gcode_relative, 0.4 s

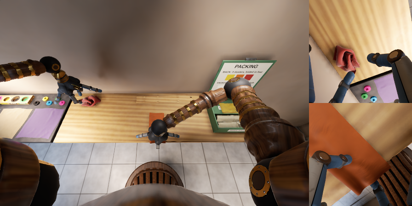R 383 -21 17, 15 0 -99, -99 0 -15, 62, tips 0 -40 179, 146 0 158, 0 41 179, -144 0 160. L 601 524 197, 0 0 -100, -94 -34 0, 49, tips 0 35 179, 145 0 159, 0 -34 179, -144 0 160. Base. Head 0 56. Camera 108 3 872, 56 0 -83, 0 -100 0

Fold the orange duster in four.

T1 G91 G1 X2.8 Y0.2 Z2.1 A-0.2 B3.9 C0.0 S61.8
T1 M100 (ring) -0.3 0.0 -0.2
T2 G91 G1 X0.0 Y0.0 Z0.0 A0.0 B0.0 C0.0 S49.5
